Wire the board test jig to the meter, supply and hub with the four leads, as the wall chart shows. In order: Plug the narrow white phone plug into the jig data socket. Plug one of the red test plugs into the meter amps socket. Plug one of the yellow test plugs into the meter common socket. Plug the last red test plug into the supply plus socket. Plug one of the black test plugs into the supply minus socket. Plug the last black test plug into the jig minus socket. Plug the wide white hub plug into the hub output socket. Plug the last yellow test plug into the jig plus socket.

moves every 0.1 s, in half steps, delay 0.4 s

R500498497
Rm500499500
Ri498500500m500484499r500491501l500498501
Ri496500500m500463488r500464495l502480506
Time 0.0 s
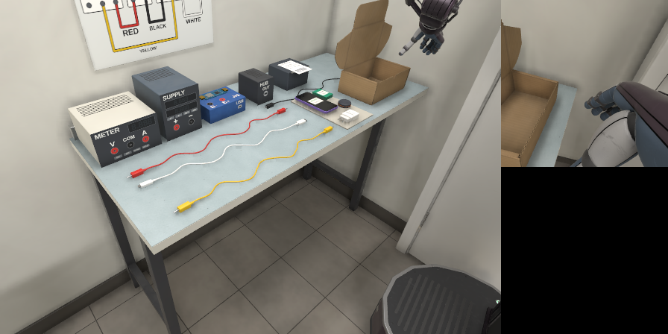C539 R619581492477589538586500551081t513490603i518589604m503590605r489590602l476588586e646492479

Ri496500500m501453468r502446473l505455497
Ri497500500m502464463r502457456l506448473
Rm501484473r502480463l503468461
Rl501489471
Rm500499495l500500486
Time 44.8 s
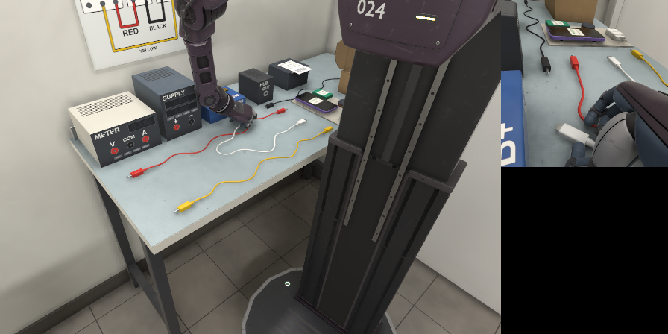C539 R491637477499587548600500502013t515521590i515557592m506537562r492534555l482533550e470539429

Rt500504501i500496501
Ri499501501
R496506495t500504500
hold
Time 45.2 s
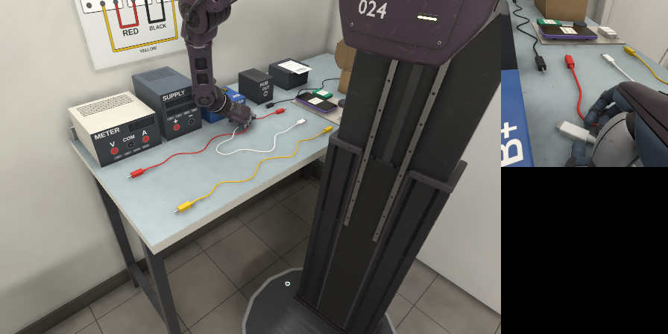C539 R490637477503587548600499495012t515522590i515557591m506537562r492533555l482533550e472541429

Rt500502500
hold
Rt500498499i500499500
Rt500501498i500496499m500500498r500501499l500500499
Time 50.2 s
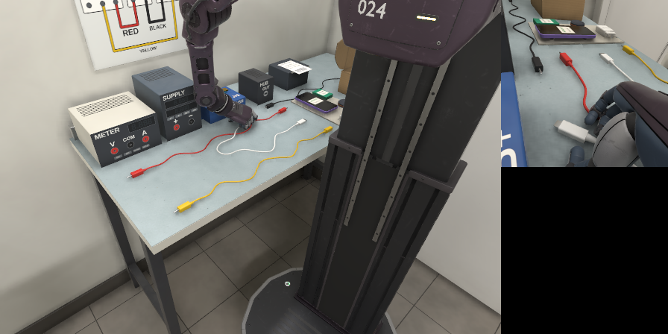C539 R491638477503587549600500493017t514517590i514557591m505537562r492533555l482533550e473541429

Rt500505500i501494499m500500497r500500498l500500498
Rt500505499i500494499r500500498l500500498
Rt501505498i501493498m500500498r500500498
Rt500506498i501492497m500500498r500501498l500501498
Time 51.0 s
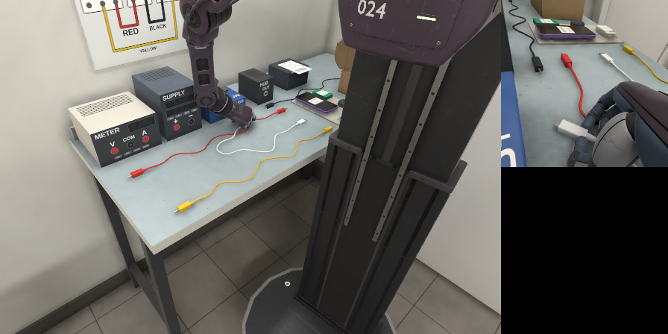C539 R491638477504587549600500493003t515527589i515549590m506537555r492533550l483533545e473541429

R500482497499496502500
R504474501500486500500
R509474504502470501500t500506498i501493497r500501499
R516484505502456501500t500503499i501496498
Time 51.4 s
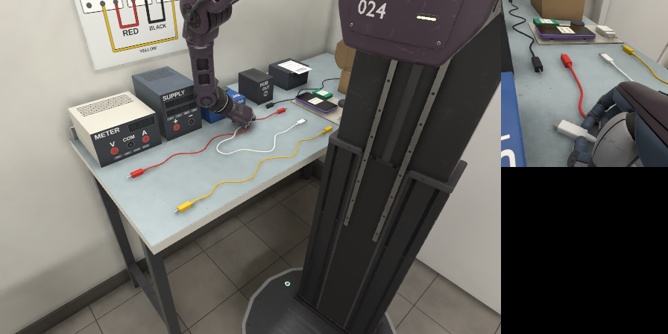C539 R491638477504587549600499493003t515527590i515548591m506538553r492534548l482534544e473541429

R520490507500448500500m500500501r500501500
R521494509501446498500r500500501l500500501e483512472
R521494509501446498500e489520472
R520496507498446499500t500504498i500495498
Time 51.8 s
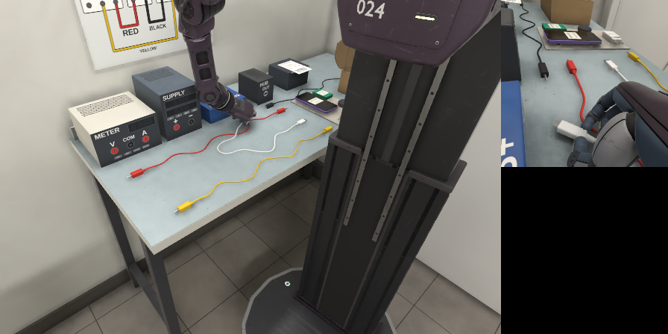C539 R492634478499587549600500503003t515527590i515548592m506538553r491535547l482535543e469536430

R517494510500446500500i500496498
R517496510500448500500i501496498
R509498504499466502500m500500501
R503500500499484502500
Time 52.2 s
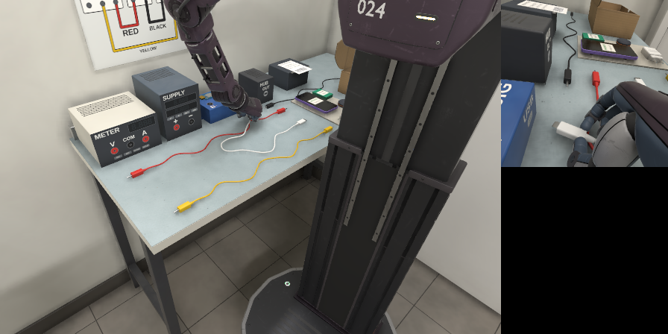C539 R495633480482587546592499538003t515527590i516548592m506538554r492535548l482535544e466537426

hold
hold
hold
R498498499t501506498i501494497
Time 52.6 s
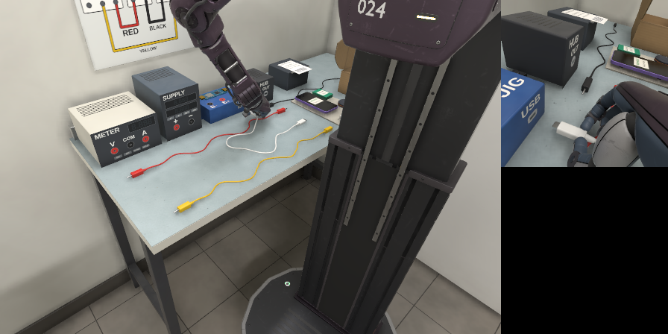C539 R498633482469588537576499565003t515527590i516548592m506538554r492535548l482535544e469539427

R496496502t501509496i501492495m500500499
R495496504r500501499l500500499
R495496504i502491495m500500498
hold
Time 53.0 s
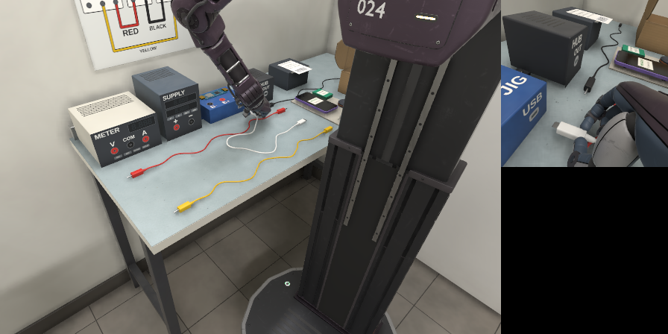C539 R498633482468588536575500567003t515527590i516548592m506538555r492535548l482535544e469539427

hold
hold
hold
hold
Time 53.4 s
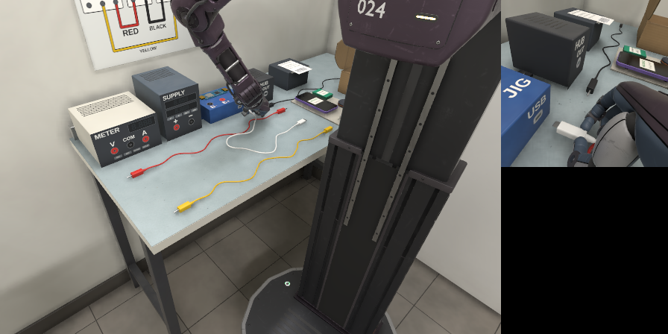C539 R497632483468587536575500567003t515527590i516548592m506538553r492536547l481535543e469539427

R498500503504506491500
R492500507509514484500t502510495i500490494
R490500507510518480500t502511495e492510484
R489500504510518480500e499508492
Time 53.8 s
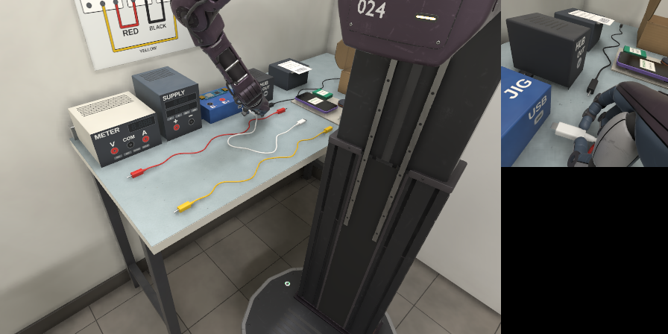C539 R497632483468587536575500567003t514527590i517547592m506538553r492536547l481535543e469539427

R495500504505512486500
hold
R504498498501500498500
hold
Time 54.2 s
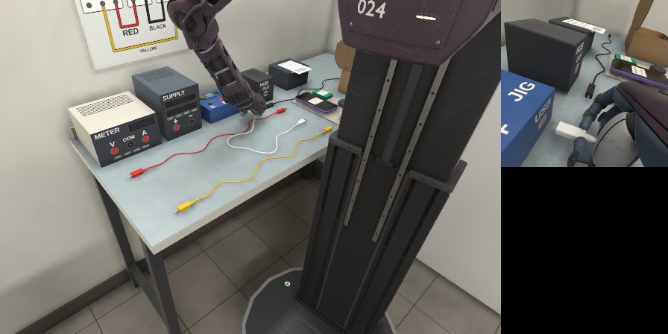C539 R496633485480588543580489559003t515527590i517548592m506538553r492536547l481535543e468540425

R501498496
hold
R498498499501498498500
R496496502505496494500
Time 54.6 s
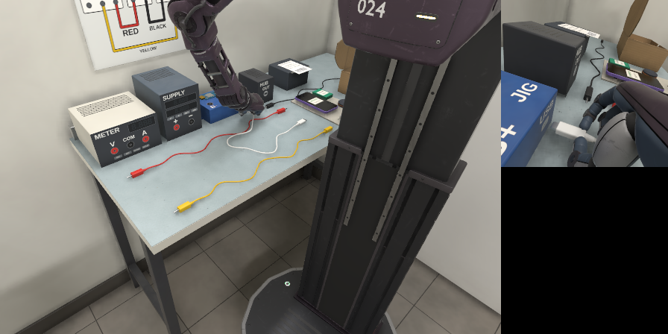C539 R495633485486588545581484556003t515527590i517548592m506538553r492536547l481535543e468540424

R495496504506496492500
hold
hold
hold
R498498499
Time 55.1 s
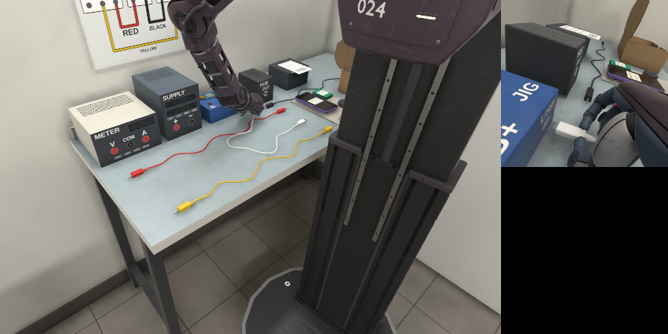C539 R495633485487588546580482557003t515527590i517548592m506538553r492536547l481535543e468541424

R496496502
R495496504497498500500
R496496505t503511495
R498498503t504512495i501489493
Rt504514493i501487491
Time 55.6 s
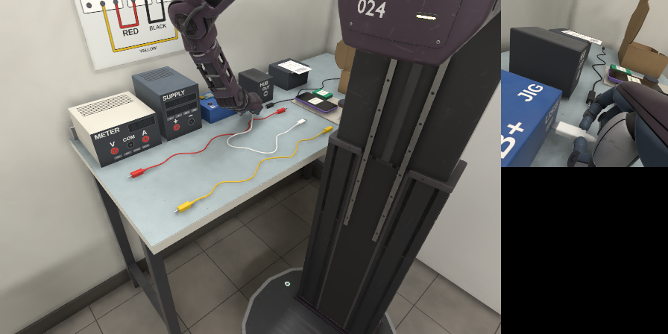C539 R494632486488587548579479558003t515527590i517548592m506538553r492536547l481535543e468541424

Rt504516492i503485490
Rt504518490i504484489
Rt504520488i504482487
R498498503495500506500t504522487i505481485
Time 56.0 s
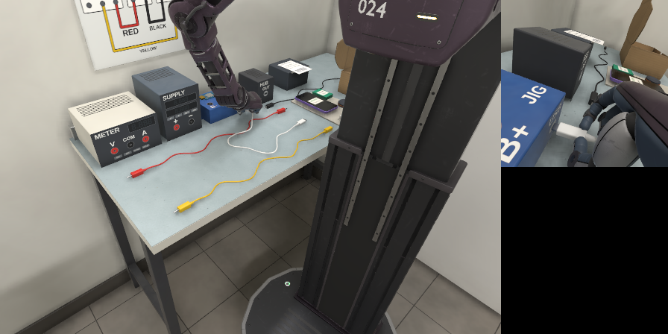C539 R494632487488588546579480559003t515527590i516548592m506538553r492536547l481535543e468541424

R494498508487500518500
R494496508485500519500
Ri505480485
R496496505496500505500
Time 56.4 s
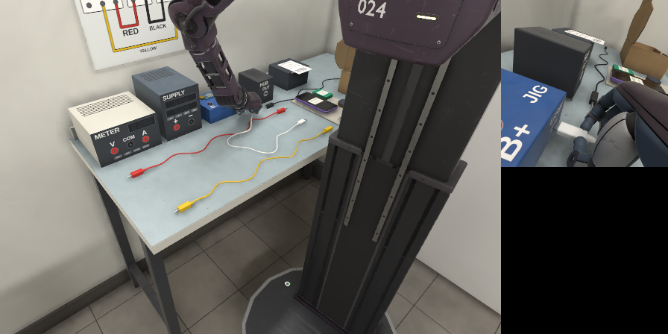C539 R494632487488588546578480559003t515527590i515548592m506538553r492536547l481535543e468541424

hold
hold
hold
hold
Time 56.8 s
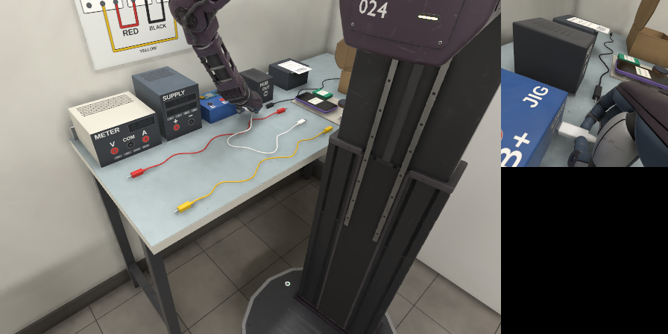C539 R493632487480590540580492560002t515528590i515548592m506538553r492536547l481535543e468538426

hold
R494498505500500500500
R491498508499500502500
R492496511498500503500
R490496513
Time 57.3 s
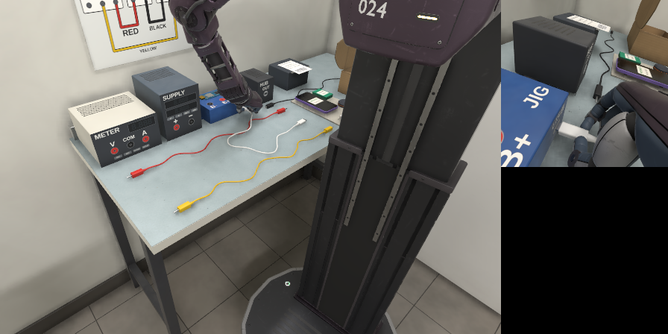C539 R493632487479590539580493560002t515528590i515548592m506538553r492536547l481535543e468538427

hold
hold
hold
hold
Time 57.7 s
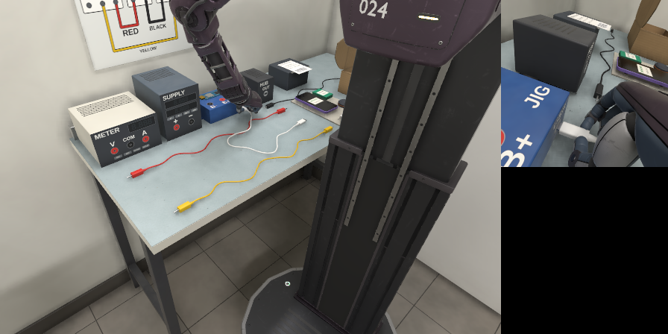C539 R493632488478590538580495559002t514528590i515548592m506538553r492536547l481535543e468538427

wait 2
R498496503t505519489i504482487
R500498500t504514493i503486491
R500500500t501505498i501495498
R502502501t500499500i500501500
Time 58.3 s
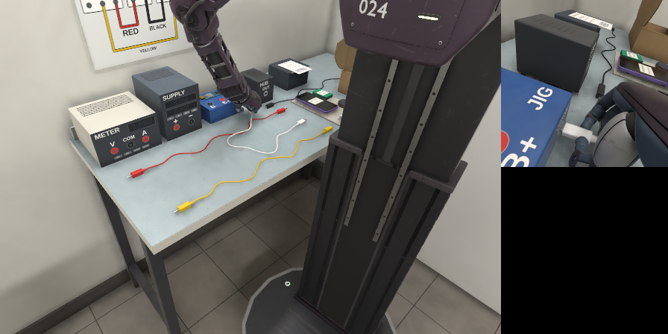C539 R492632488478590537580495559002t514528590i515548592m506538553r492536547l481535543e468538427

R502502501t500497500i500503500
R500500500499500502500t500495501i499505500
Rt501494501i499508499m500499504r500498502l500500501
Rt500496500i499505499m500498506r500499503l501499505
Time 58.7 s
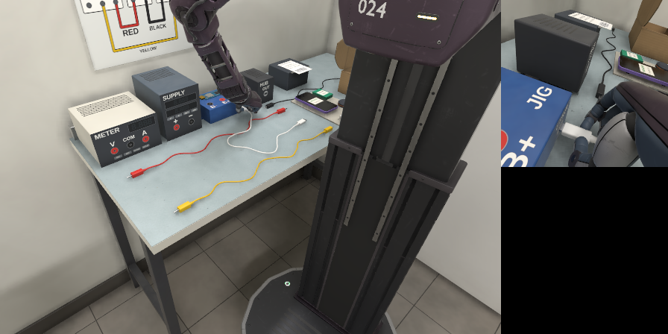C539 R492633488478590537580495560002t514528590i515548592m506538553r492536547l481535543e468538427

Rt501500499m500499507r500498506l500499504
Rt500502499m500500505l500499502
R502498497m500501504r500500503l501499502
R508500493503494502500t500501500r500500502l501499502
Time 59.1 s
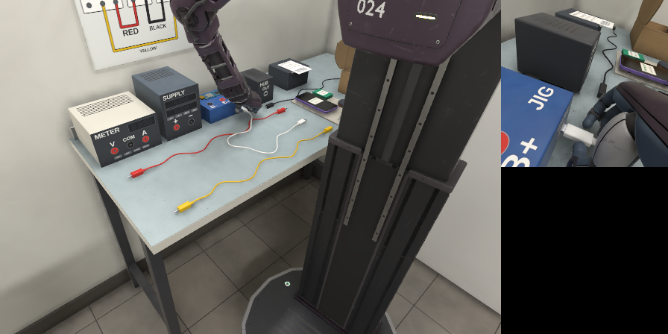C539 R492633489477590537580496560011t514522591i514555592m506537555r492535548l481535544e469538427

R511502486502490507500r500500502
R515504481503488510500l500500502
R513504480502488511500
hold
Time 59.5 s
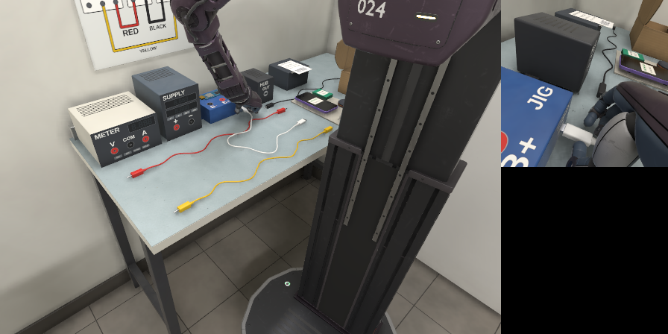C539 R492633488477590537580496560011t514523590i514556591m506536561r492534554l482533548e469538427

R503500492500496503500
hold
Rt500504500i500495500
hold
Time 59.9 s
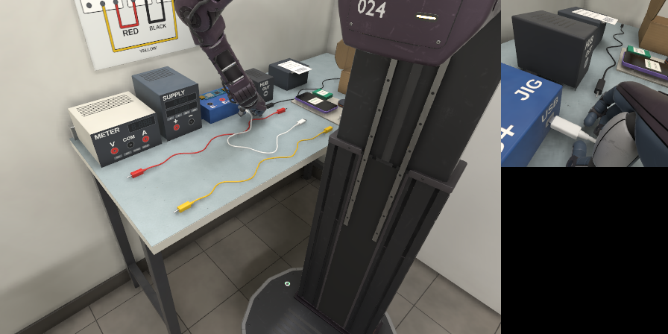C539 R495634485469588536575500566010t514523590i514556591m506537562r492534555l482533550e470539429

hold
Rt500502500i500496500
Rt500502500
Ri500497500
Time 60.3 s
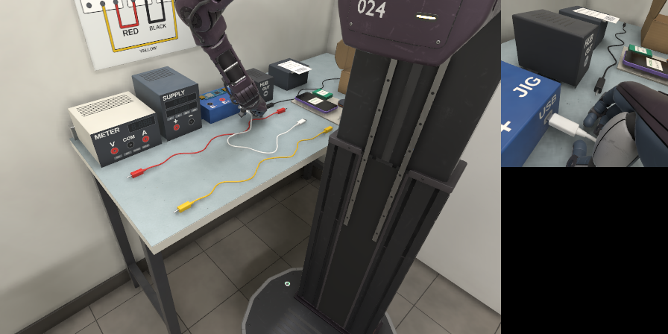C539 R495634485468588536575500567008t514525590i515554592m506537562r492534555l482533550e471539429

Rt501501499i501497499
Rt501510495i502489494m500500498r500500498l500500498
Rt501503499i501497499m499500500r500499500l501500500
Rt501509496i502492496m500500498r500500498l500500498
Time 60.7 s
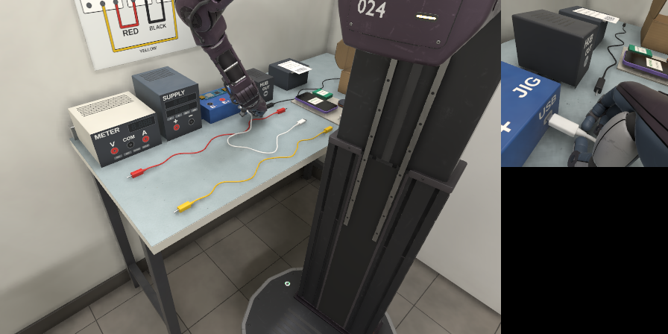C539 R495634485468588536575500567003t514528590i515550592m506537562r492534555l482533550e471539429

Rt501512494i502489494m500500497r500500498l501500498
R497494500t501511495i500490494
R492490504t500507497i498492496m500500497r500500498l501500498
R492492504t500505498i499494497m500500497r500500498l500500498
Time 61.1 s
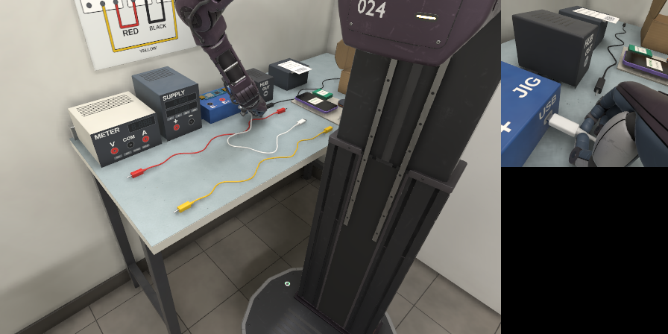C539 R495634485468588536575500567000t515531589i516545590m505537561r492533555l482533549e471539429

Rt501503499i500495498r500500498
Rt501502500i500496499m500500497r500500498l500500498
Rt501501500i500497499r500501498l500501499
Ri500498499m500501500
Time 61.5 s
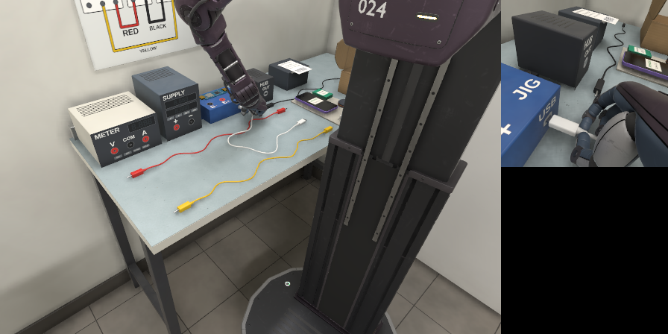C539 R495633485468588536575500566000t514532589i517545591m505537558r492534552l483533547e471538429

Rt501501500m500500502r500501500l500501501
R495498504m500500503r500500502l500500502
R491498508t501501500m500499503
R486496512i500499500m500500503r500500503l500500502
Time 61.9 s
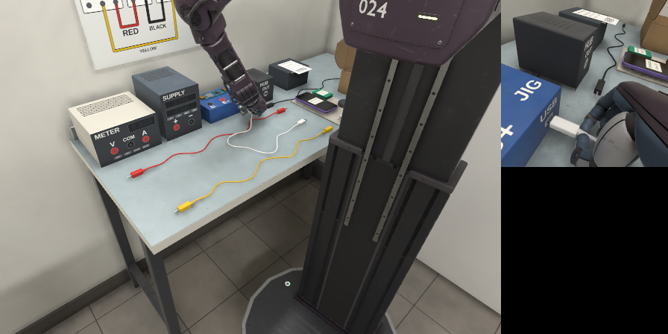C539 R495633485468588536575500566000t514531590i516545592m505537555r492534550l482533545e470538429

R484496515
R482496517t501500500m500500502
Rl500499501
Rr500500501
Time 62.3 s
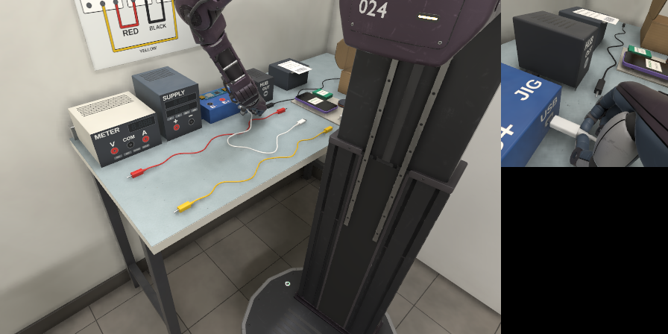C539 R495633485468588536575500566000t514531590i516546591m505536558r492534551l482533546e470538429

R487496510m500500501
hold
hold
R492496507l501500501
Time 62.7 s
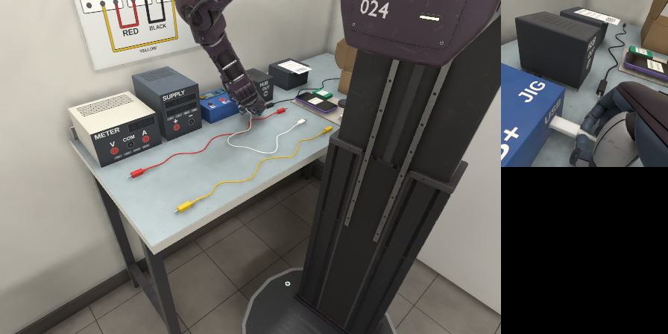C539 R494633486469588536575500566000t514530590i516546591m506536560r492534553l482533548e471538429

R496496502
R501498498
R504498495
R505498494t500499500i500501500m500500501r500499501
R506498492t500495500i499506500
Rt500493502i499509500m500500502r500500501l500500501
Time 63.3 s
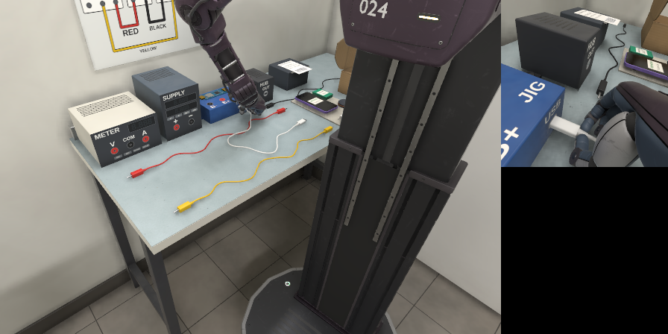C539 R494633486468588536575500566000t514530590i516546591m506536560r492534554l482533549e470538429

Rt500494500i499508500
hold
hold
Ri500501500
